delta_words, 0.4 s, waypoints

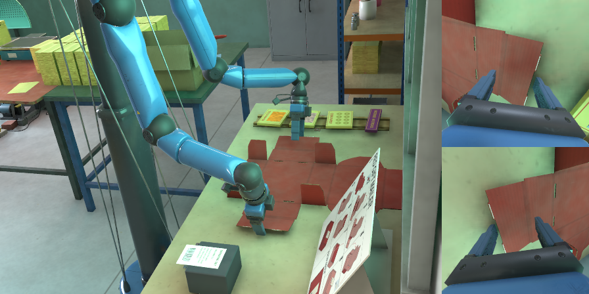R 15 892 1199, 13 91 39, 29 -41 87, 80. L 182 893 1691, -14 91 -39, 30 41 86, 80. Base. Camera 925, -6 47 88, 99 12 0

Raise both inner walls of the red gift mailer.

R right 5 up 35 away 17 tipaway 5 cw 2 tipright 6 L left 8 up 36 near 19 tipnear 8 ccw 3 tipright 2 B500500500
